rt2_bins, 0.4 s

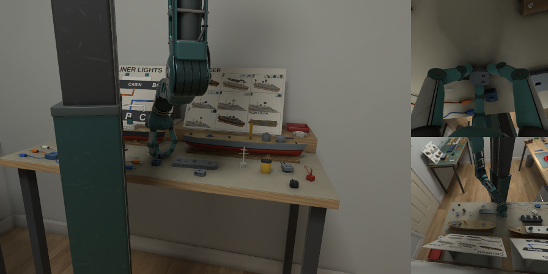R 54 317 19, 0 0 -100, 32 -95 0, 33, tips 0 -24 151, 21 12 151, -23 13 152. Base. Camera -54 -598 322, 28 92 -26, 96 -29 2

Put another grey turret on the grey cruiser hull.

0 144 143 171 177 127 134 224 128 128 128 128 128 128 128 128 128 128 128 128
